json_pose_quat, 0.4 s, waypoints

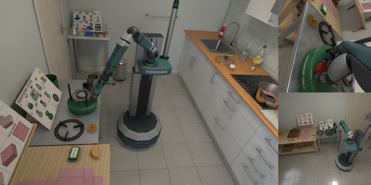R 391 -504 88, -17 -24 -95, 82 -57 0, 16, tips 14 25 124, 17 67 125, 7 45 63. Base. Camera 1567 -424 1070, -77 18 -61, 15 98 10
{"arm": {"position": [0.391, -0.504, 0.088], "rotation": [0.067, 0.877, 0.457, -0.134], "gripper": 0.016, "thumb": [0.014, 0.025, 0.124], "index": [0.017, 0.067, 0.125], "middle": [0.007, 0.045, 0.063]}, "base": [0.000, 0.000, 0.000]}

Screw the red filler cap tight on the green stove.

{"arm": {"position": [0.388, -0.506, 0.089], "rotation": [0.068, 0.878, 0.454, -0.134], "gripper": 0.033, "thumb": [0.015, 0.012, 0.124], "index": [0.017, 0.081, 0.125], "middle": [0.007, 0.044, 0.067]}, "base": [0.000, 0.000, -0.001]}
